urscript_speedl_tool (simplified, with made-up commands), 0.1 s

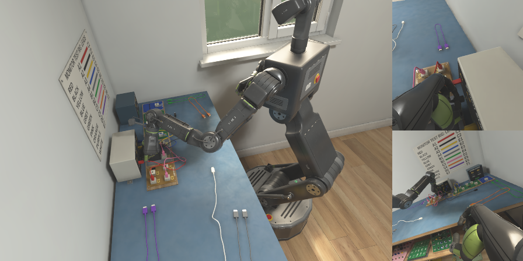R 216 765 1179, -13 50 -86, -99 0 15, 9, tips 18 30 106, 18 64 108, 7 43 74, -10 40 66, -21 39 59. L -336 835 816, -51 84 18, -23 -34 91, 1, tips 15 -34 107, 18 -56 110, 6 -45 63, -10 -43 55, -22 -42 50. Base. Camera 898, -6 65 76, 100 9 0

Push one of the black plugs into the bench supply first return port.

right: speedl(in_tool([0.001, -0.005, -0.001, 0.00, 0.00, 0.00]), a=5)
right: rq_move(230)
right: set_thumb([0.000, 0.000, 0.000])
right: set_index([0.000, 0.000, 0.000])
right: set_middle([0.000, 0.000, 0.000])
right: set_ring([0.000, 0.000, 0.000])
right: set_little([0.000, 0.000, 0.000])
left: speedl(in_tool([0.022, -0.003, 0.001, 0.06, 0.02, -0.10]), a=5)
left: rq_move(255)
left: set_thumb([0.001, -0.003, -0.011])
left: set_index([0.000, 0.000, 0.000])
left: set_middle([0.000, 0.000, 0.000])
left: set_ring([0.000, 0.000, 0.000])
left: set_little([0.000, 0.000, 0.000])
set_base([0.000, 0.000, 0.00])
